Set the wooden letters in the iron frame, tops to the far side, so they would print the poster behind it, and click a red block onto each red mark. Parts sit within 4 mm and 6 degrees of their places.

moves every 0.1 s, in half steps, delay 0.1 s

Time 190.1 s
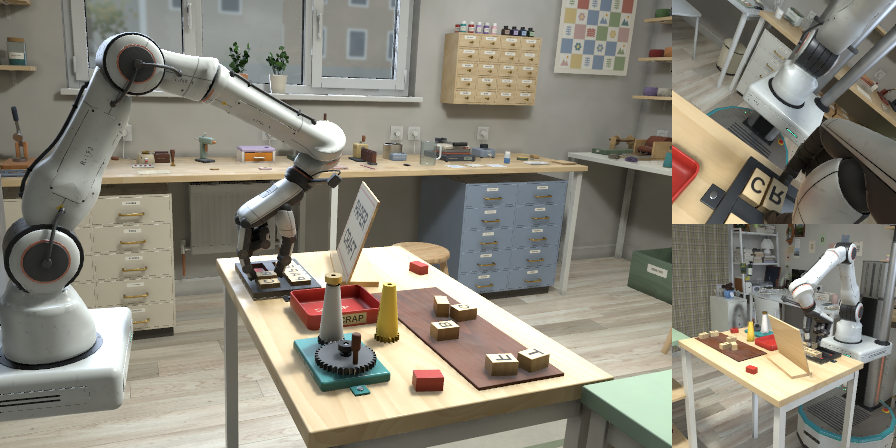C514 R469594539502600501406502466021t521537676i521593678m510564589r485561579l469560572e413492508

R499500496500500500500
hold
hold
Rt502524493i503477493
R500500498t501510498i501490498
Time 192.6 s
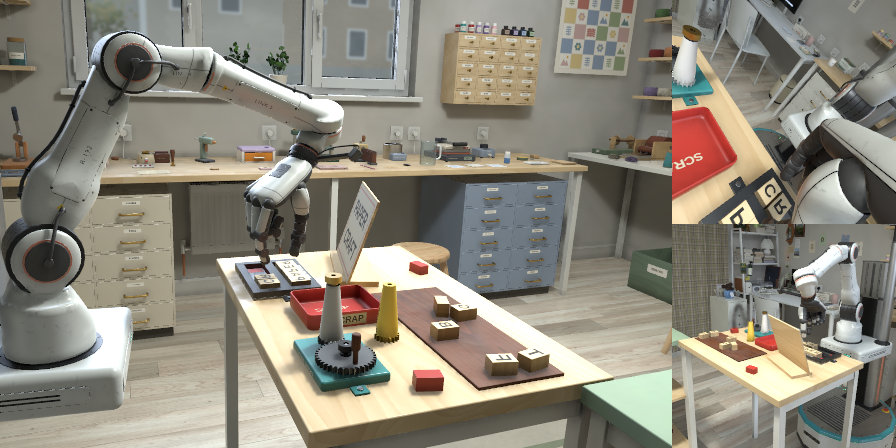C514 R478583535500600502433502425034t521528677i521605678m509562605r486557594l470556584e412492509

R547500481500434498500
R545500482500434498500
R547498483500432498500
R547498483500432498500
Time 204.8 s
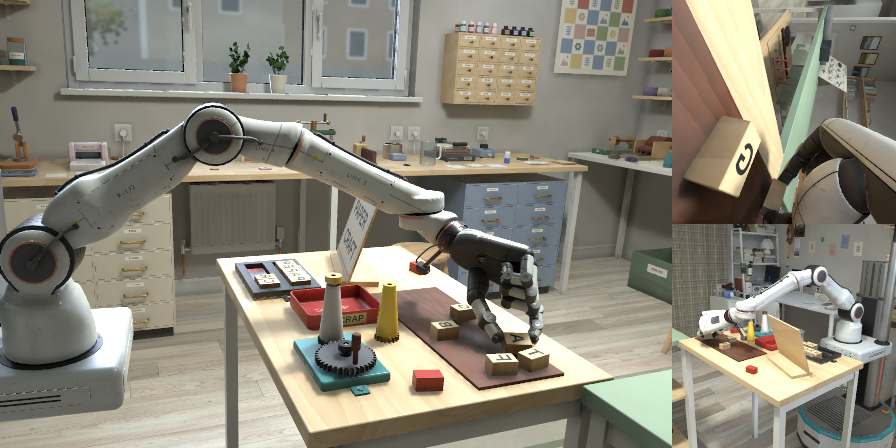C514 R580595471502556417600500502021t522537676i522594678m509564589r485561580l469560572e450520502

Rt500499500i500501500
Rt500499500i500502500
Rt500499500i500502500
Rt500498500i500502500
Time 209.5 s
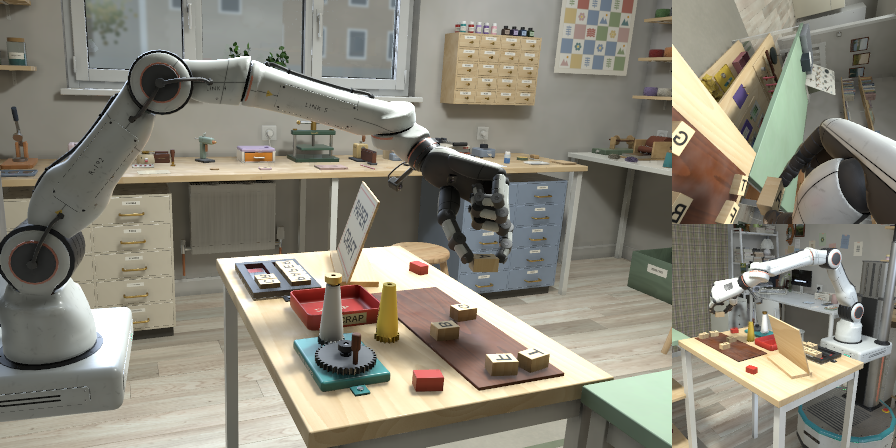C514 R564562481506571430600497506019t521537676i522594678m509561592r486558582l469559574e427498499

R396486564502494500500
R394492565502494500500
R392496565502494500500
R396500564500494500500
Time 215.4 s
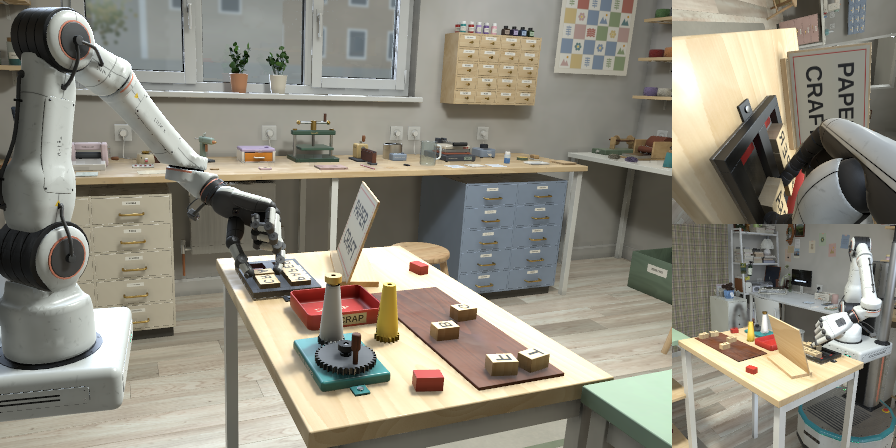C514 R467595546525571434594498533023t521535676i521596678m509563590r485560580l469560572e385484501

Rt500496500i500505500m500499504r500499502l500499502
Rm500499508r501496505l501497507
Rt500499500i500502500m500498510r500498508l501498505
Rm500500509r500499506l501498507
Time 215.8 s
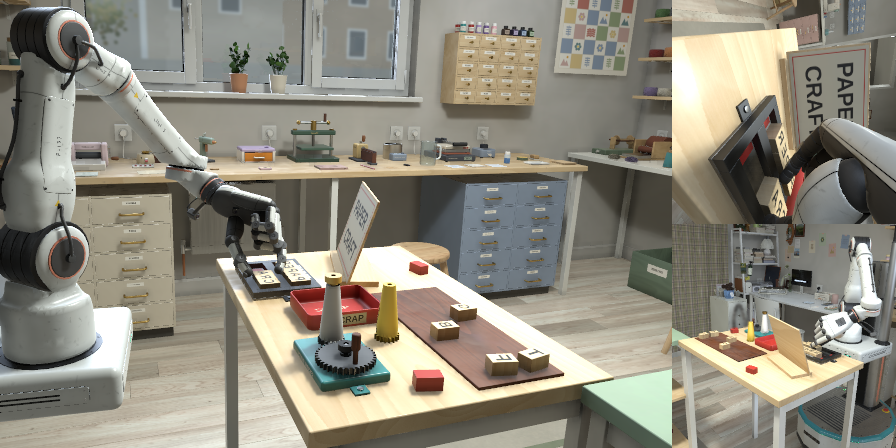C514 R467595546525571434594498533028t521532676i521600678m509562594r486558582l469558575e385484500

R500498498i500501500m500500507r500500504l501499506
R497498497m500500503r500500503l501498504
R495498497m499500503r500500503l500500502
R495496497r500500503l501500502
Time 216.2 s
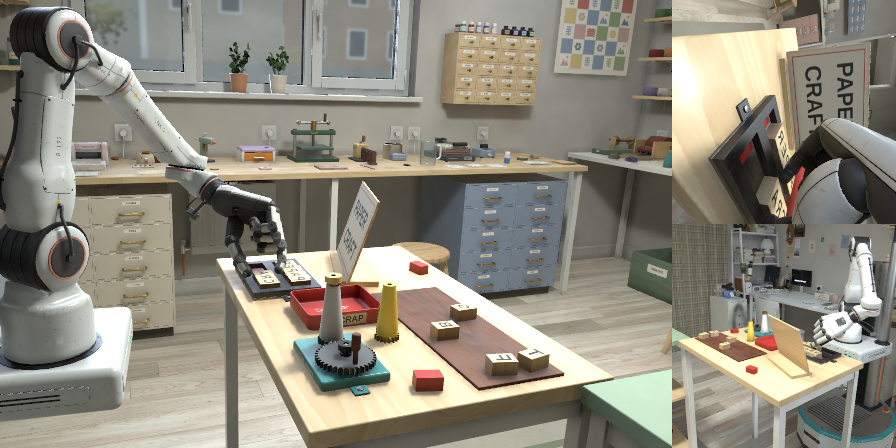C514 R467595546525571434594498533028t521532676i521601678m509561603r486557589l470556583e385484500

R498492498r500500503
R500480498l501500501
R503464497t500497500i500502500r500500502
R510434490t500496500i500504500
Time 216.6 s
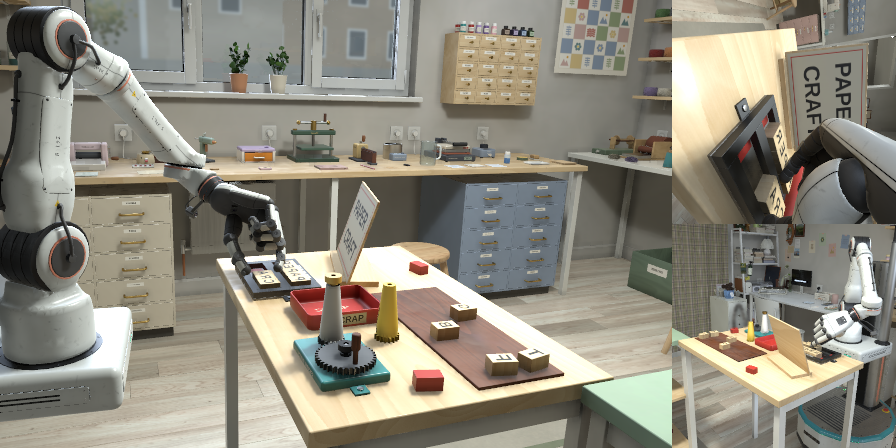C514 R466593546525571434594498534028t521532676i521602678m509561605r486557593l470556585e384484499

R520410479i500503500
R540406460500504500500
R561418443
R578440429498504500500
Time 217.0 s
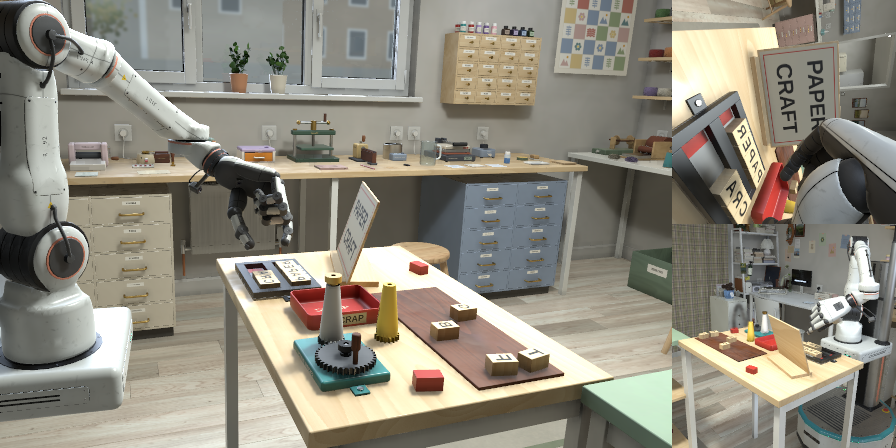C514 R471576541525571434594498533033t521529676i522605678m508561605r486557594l470556585e379483489

R585460422498506500500
R592478416500506498500
R593488413500504498500
R593496413498504498500
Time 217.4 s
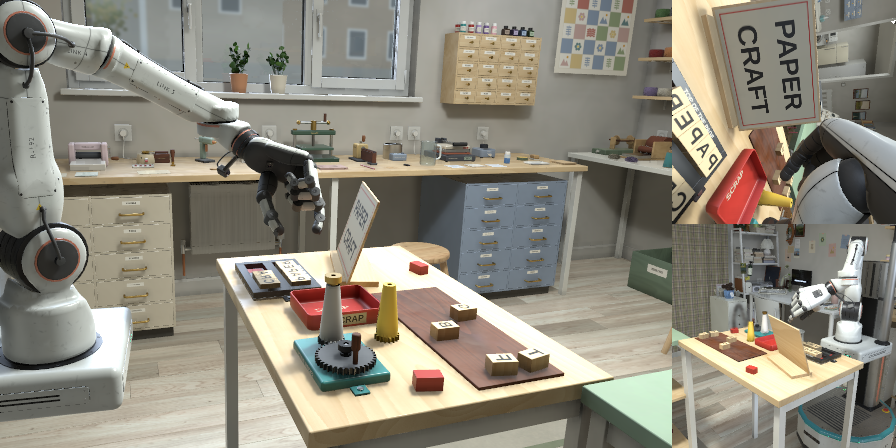C514 R488566525521571433596499529033t521528676i522605678m508561605r486557594l470556585e376483486

R595500413499504496500
R595502413499504496500
R593502413500504498500
R594500415500504498500
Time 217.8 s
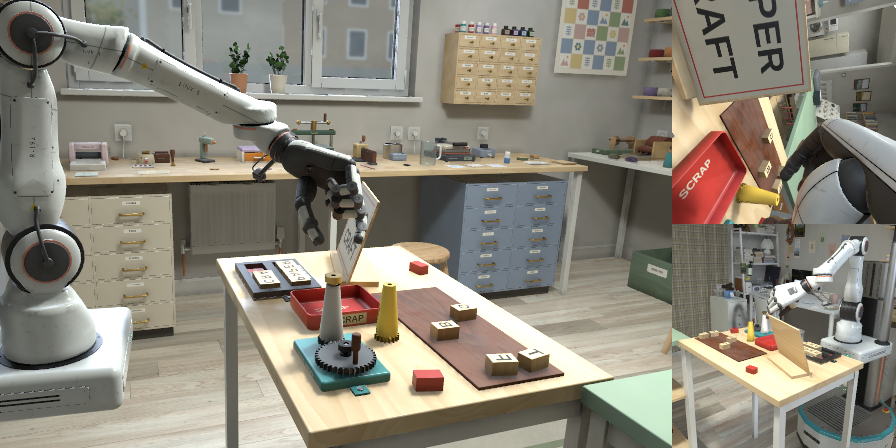C514 R508566506518571432597500525033t521528676i522605678m508561605r486557594l470556585e381483489

R593500413499504496500
R593502413499504496500
R592502416499504496500
R594502415500504498500
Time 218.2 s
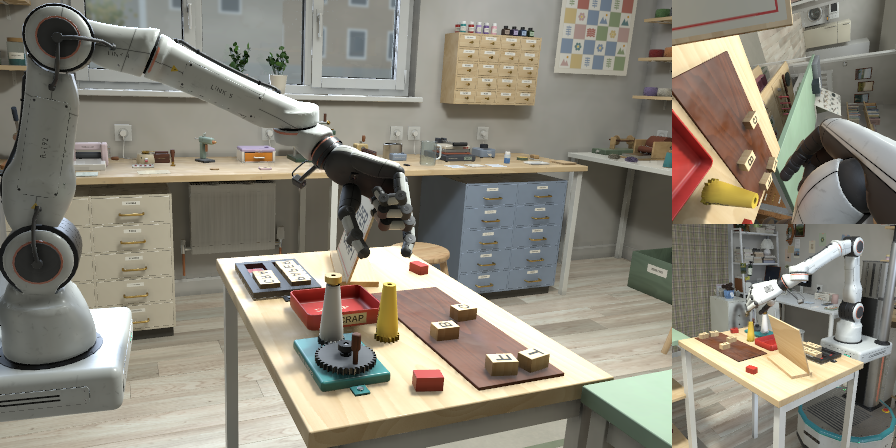C514 R528566488514571431598500521034t521528676i522605678m508561605r486557594l470556585e393484493

R593504413500504498500
R592510416499504496500
R592518416497504497500
R587536421
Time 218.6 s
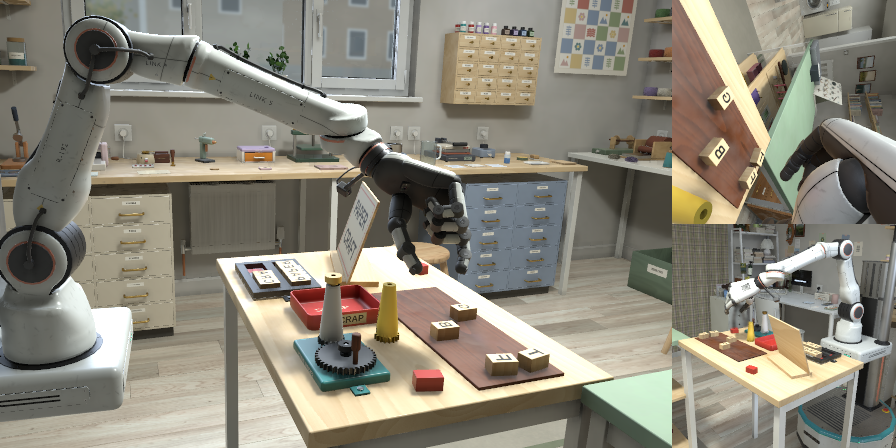C514 R548566469511571431599501516034t521528676i522605678m508561605r486557594l470556585e410489492

R581554424499502496500
R563574441499502496500
R544584459
R524576478500500498500
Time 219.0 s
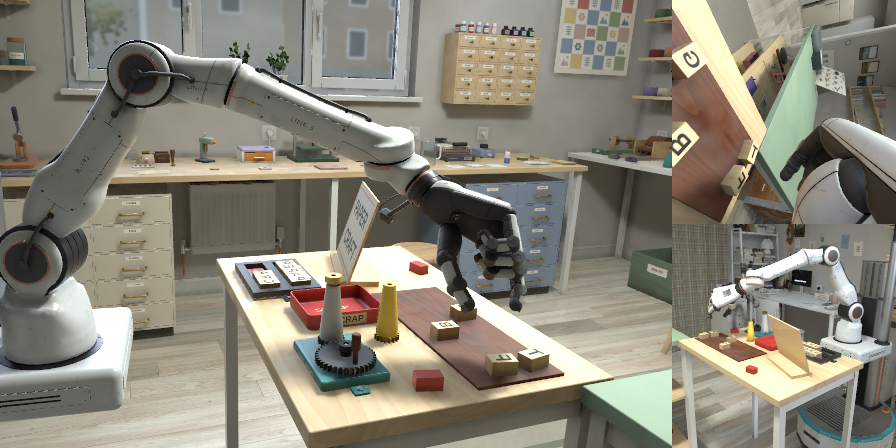C514 R565577453509571430599501513034t521528676i522605678m508561605r486557594l470556585e428497489

R507552494
R500526502
R498510502
hold
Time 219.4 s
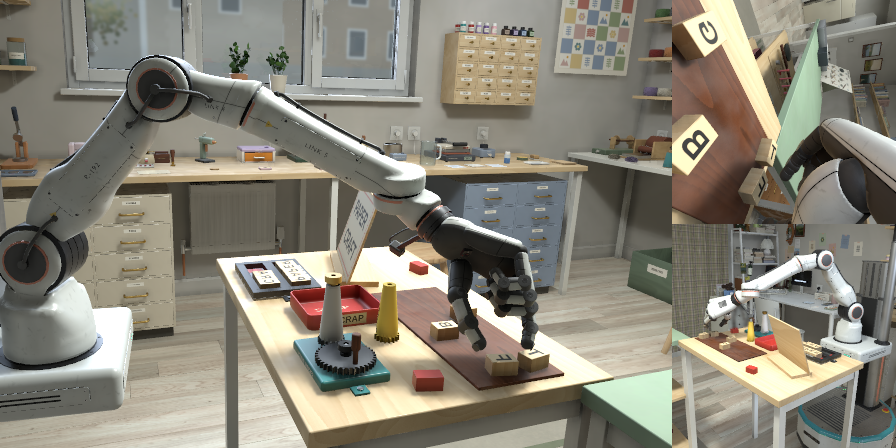C514 R568588450509571430599500513034t521528676i522605678m508561605r486557594l470556585e434502488

hold
hold
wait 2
R496498501
hold
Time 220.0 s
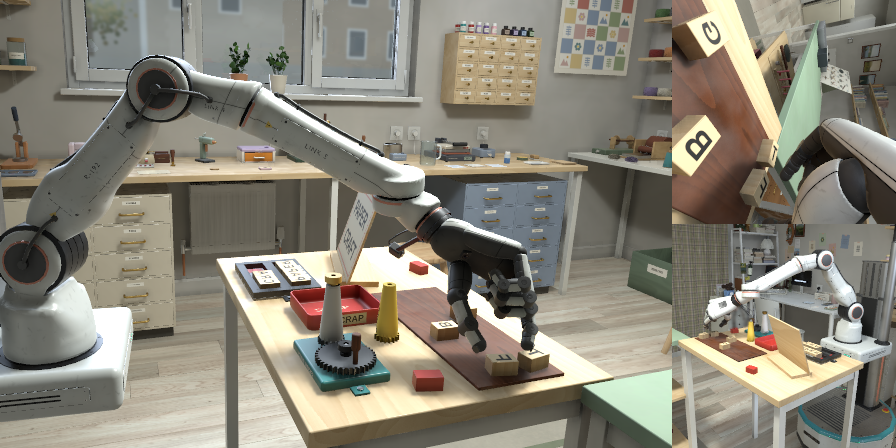C514 R568589451509571430599500513034t521528676i522605678m508561605r486557594l470556585e434502488

R498498500
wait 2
R498500500
R496504501500500498500
R496508501
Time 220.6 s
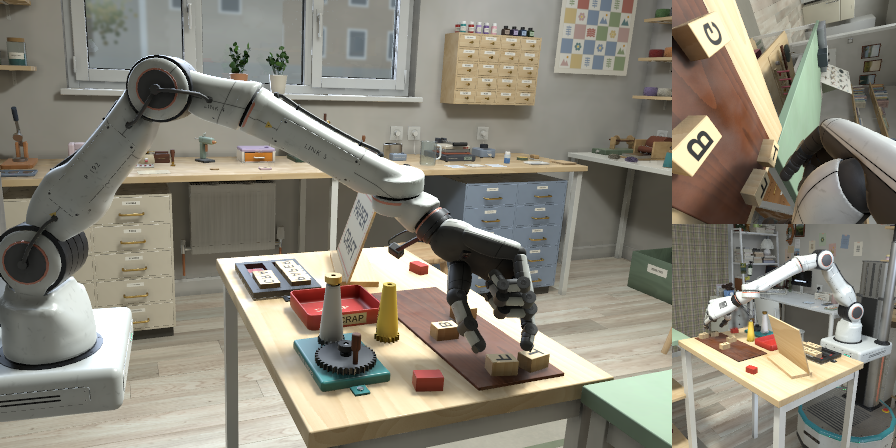C514 R568589451509571430599500513034t521528676i522605678m508561605r486557594l470556585e434502488

R496508501
R496510501
R496510501
R498508500
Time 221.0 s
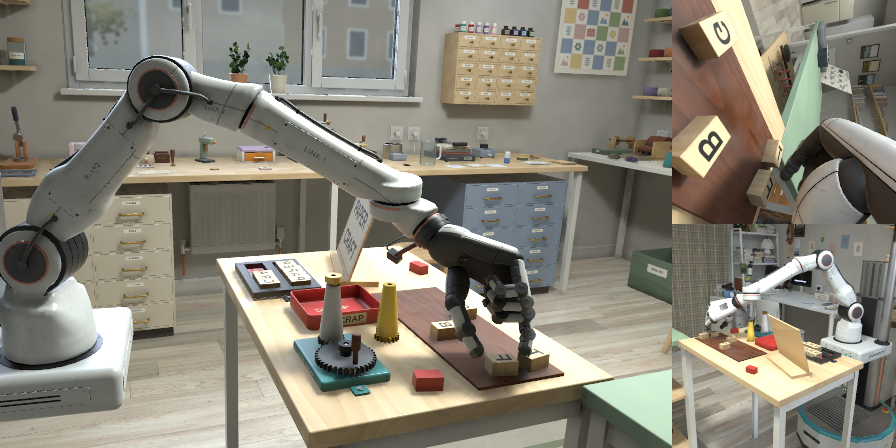C514 R567592451510571430599499513034t521528676i522605678m508561605r486557594l470556585e434502488

R498506500
R500506502
R504504501
R506502501
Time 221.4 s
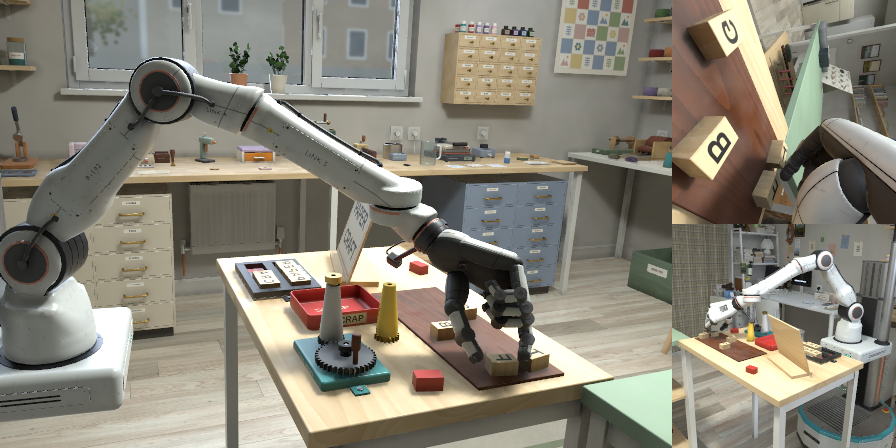C514 R568593451510571430599499513034t521528676i522605678m508561605r486557594l470556585e434502488

R502504500
R498508500
R496508499
R494508499
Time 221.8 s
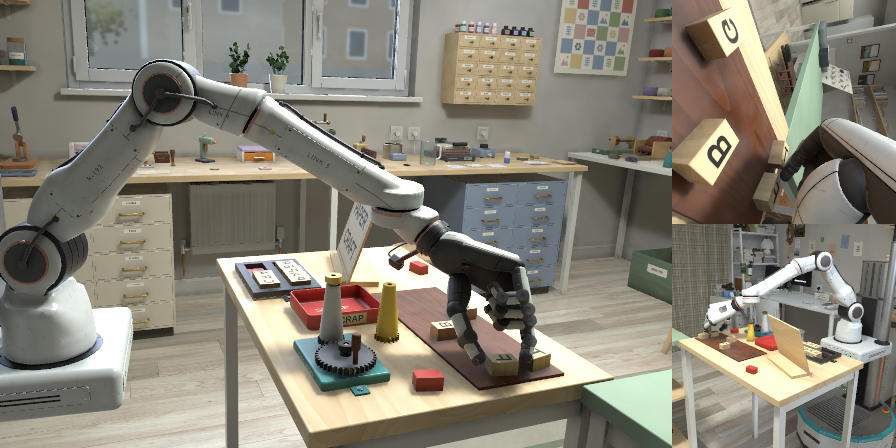C514 R568595451510571430599499513033t521528676i522605678m508561605r486557594l470556585e435503488

hold
R500502500t500505500i499495500
R504500501
R506498501t500505500i500494500
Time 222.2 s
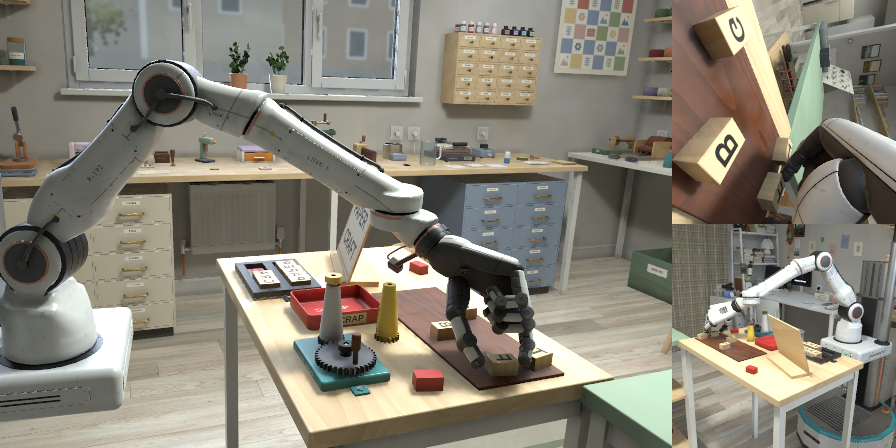C514 R568596451510571430599499513030t521531676i521603678m508561605r486557594l470556585e436503488

Rt500504500i500494500
R500498500t500503500i500494500
Rt500503500i500494499
Rt500504500i500497499
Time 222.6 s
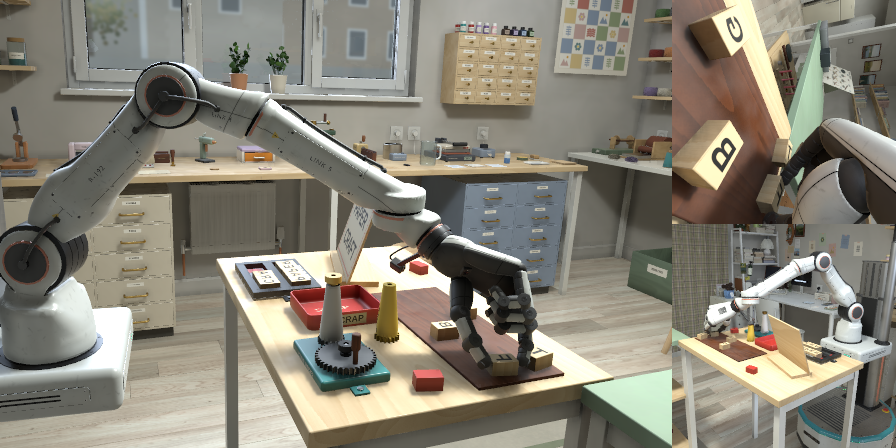C514 R569596451510571430599499513023t521535676i521597679m508561605r486557594l470556585e436504488

Rt500503500i500495499r500500499
Rt501513497i501485497m500501497r500501497l500500497
Rt502522494i503476493m500500495r500500496l500500496
Rt503527492i504473491r500500496l501500496
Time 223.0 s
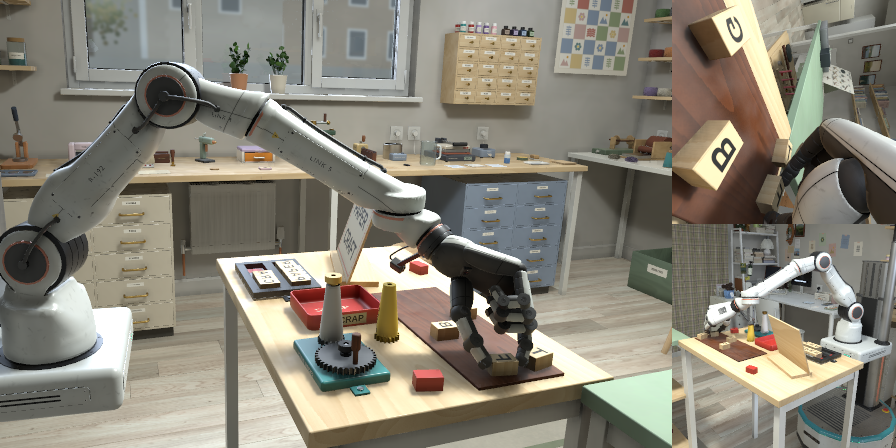C514 R569596451510571430599499513020t521537677i521595678m509562603r486557592l470556583e436504488

Rt502527492i504472491m500500495r500500496l501501496
Rm500500496r500500496l501501496
Rm500500496r500501496
R498492500m500500496r500501496l500501497
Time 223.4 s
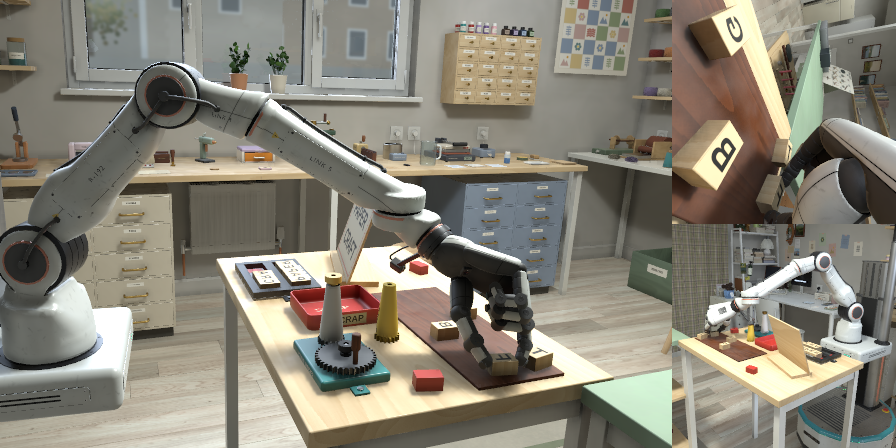C514 R569596451510571430599499513019t521537676i521594678m509562597r486557587l470557578e436504488

R498476500
R498452500m500500496r499501496l500501497
R495424503m500501496l500501497
R486406511
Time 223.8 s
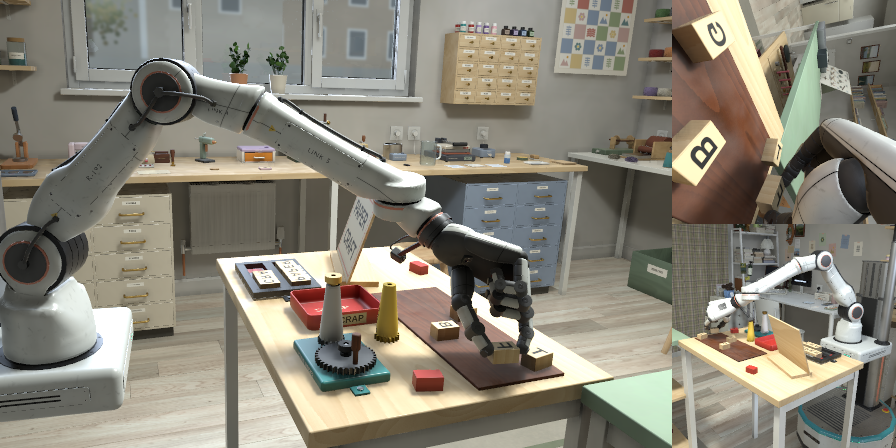C514 R569589451510571430599499513019t521537676i521594678m509562592r486558582l470558575e435503488

R471398525m500502498r500502498l500501498
R455402539502498498500
R439414555
R427436566500496500500m500500499r499502499
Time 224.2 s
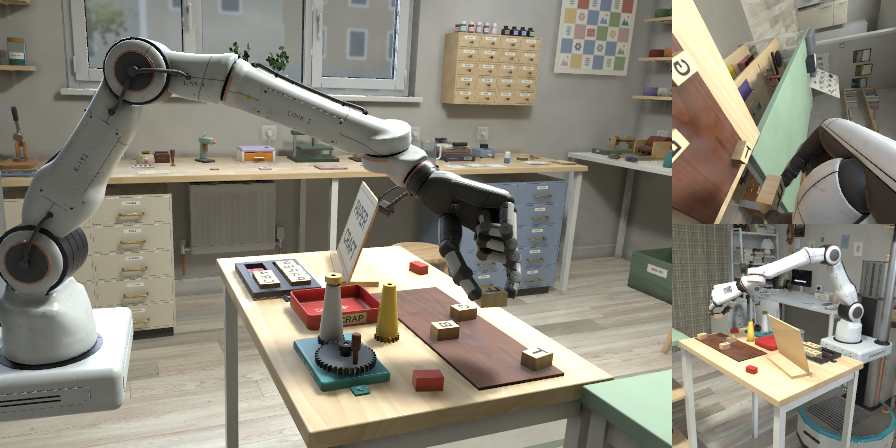C514 R562568458512571430599497515020t521537676i521594678m509564589r486560580l469559572e424495490

R420458571500496500500
R415470577502498498500
R411482579502498500500
R409490580500498500500
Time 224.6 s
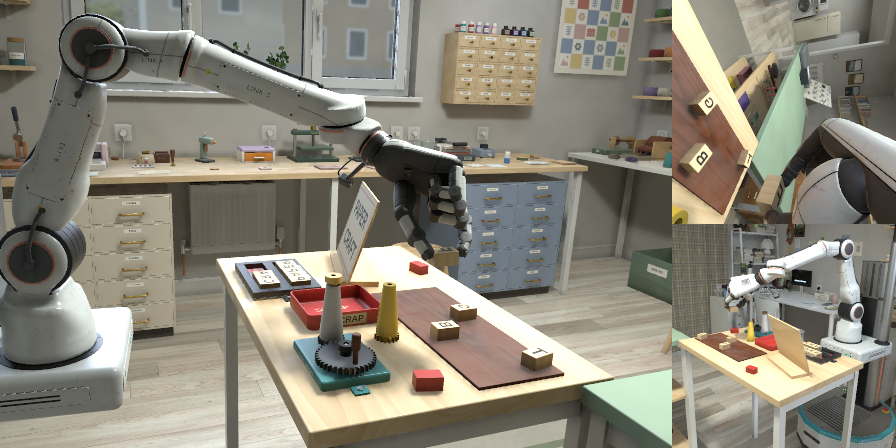C514 R545559475517571431598495518020t521537676i521594678m509564589r485561579l469559572e406487492

R411498579500498500500
R410500582502496500500
R411500579502496500500
R411502579502498500500
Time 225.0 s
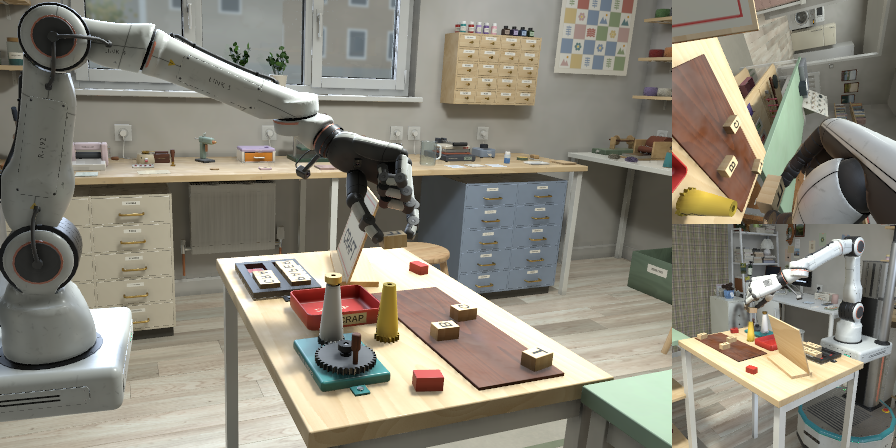C514 R527558492521570432597493522020t521537676i521594678m509564589r485561579l469559572e390484492

R412502581502498500500
R413502579502496502500
R409500580502496502500
R411502579502498500500
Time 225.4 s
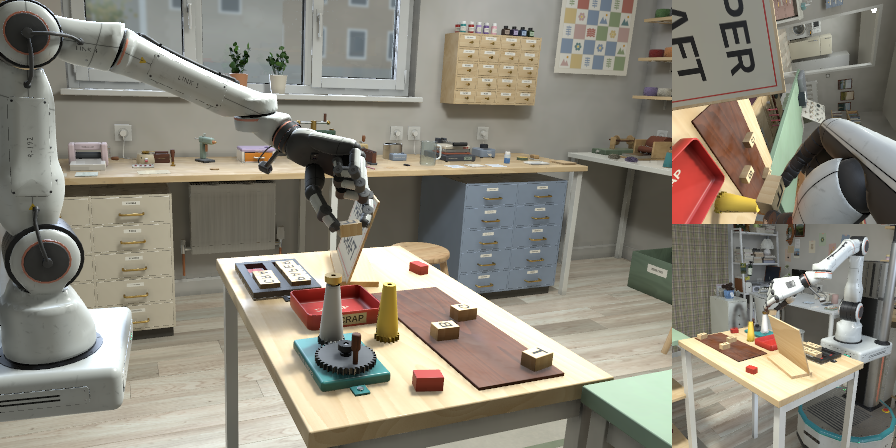C514 R508558510525570433596491525020t521537676i521594678m509564589r485561579l469559572e379483488

R413504579500498500500
R413506579500496502500
R412510581502496502500
R411520579502498500500
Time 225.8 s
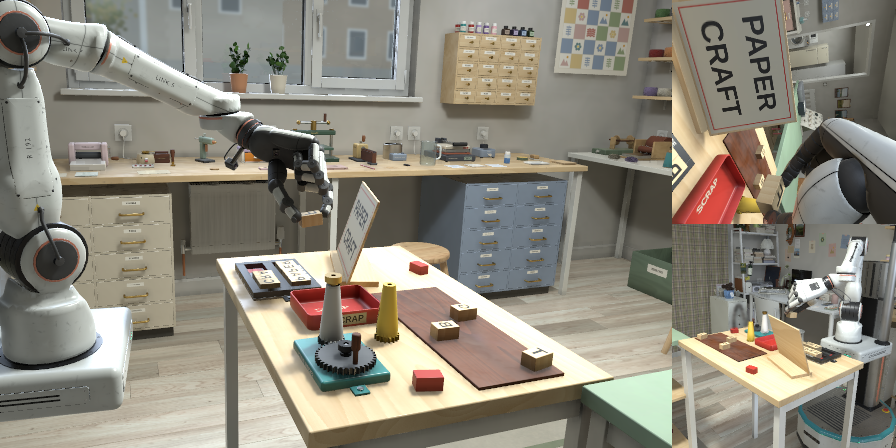C514 R490559528528570435595488529020t521537676i521594678m509564589r485561579l469559572e375483484

R415534577502498500500
R422548573502498502500
R429566565500498502500
R442582554500498502500
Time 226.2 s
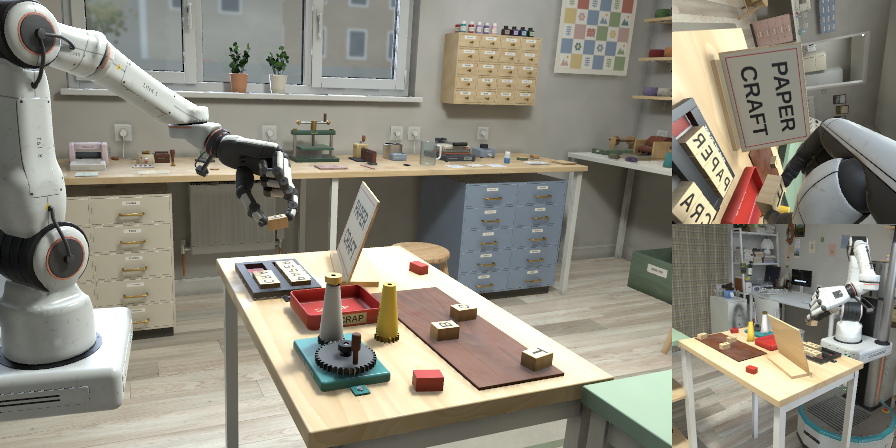C514 R472567545531570436594486531020t521537676i521594678m509564589r485561579l469559572e378483486

R461592535
R476590520502500502500
R490568508
R497546503
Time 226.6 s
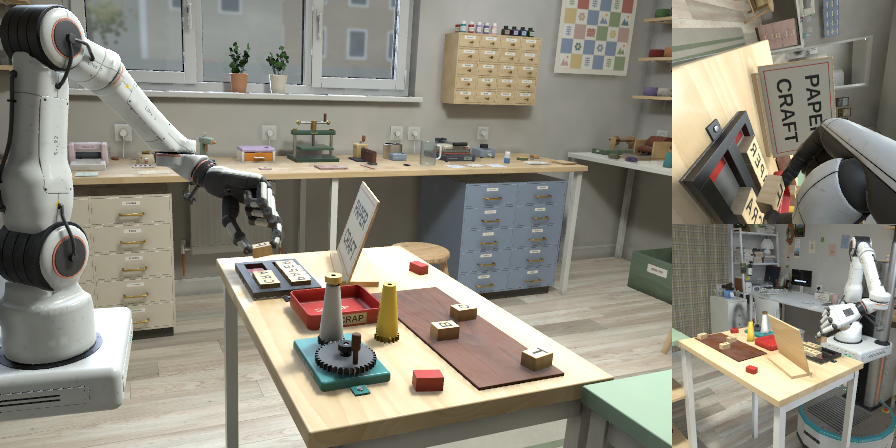C514 R465585552532570436594486532020t521537676i521594678m509564589r485561579l469559572e382483497

R500518498
hold
R500498498
R500500498500500500500
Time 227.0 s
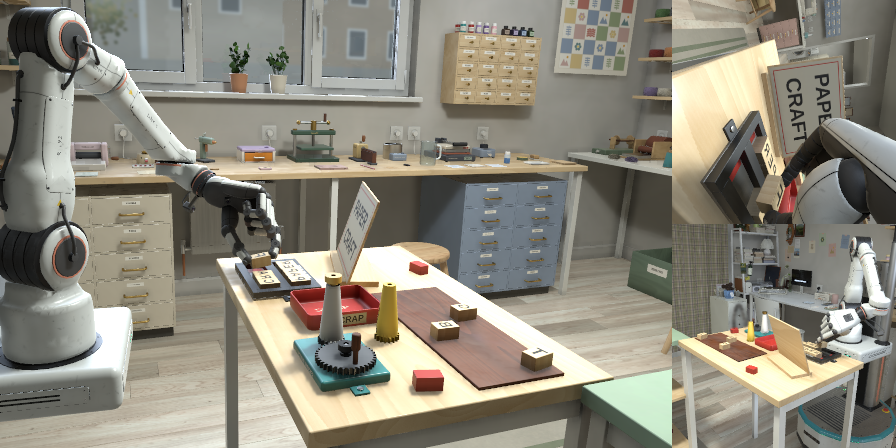C514 R464589552532571437594487532020t521537676i521594678m509564589r485561579l469559572e384484501

hold
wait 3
R502498498
R503498497
hold
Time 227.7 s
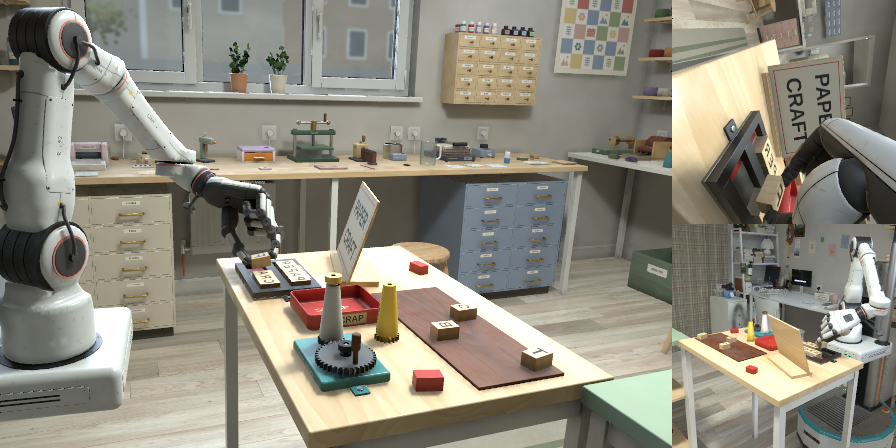C514 R464589552532570436594487532020t521537676i521594678m509564589r485561579l469559572e384484501

hold
Rt501527492i505473492
hold
R497502497
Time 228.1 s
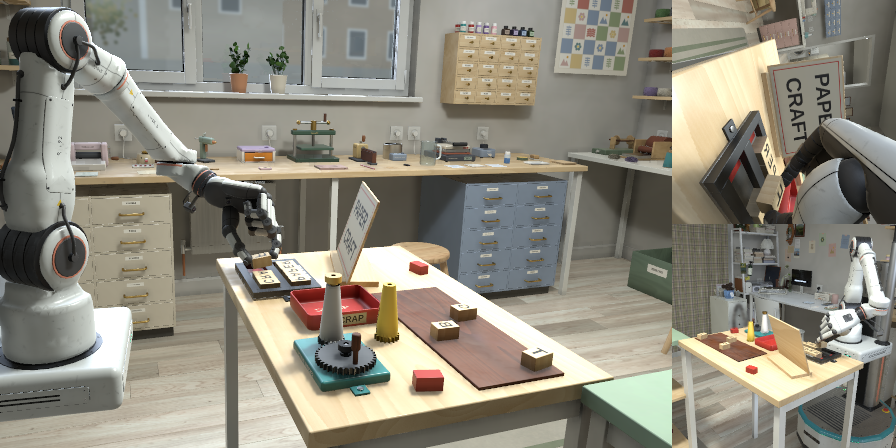C514 R465589552532570436594487532020t521537676i522594678m509564589r485561579l469559572e384484501

R495504495
R497506495
R499506496
R500508498
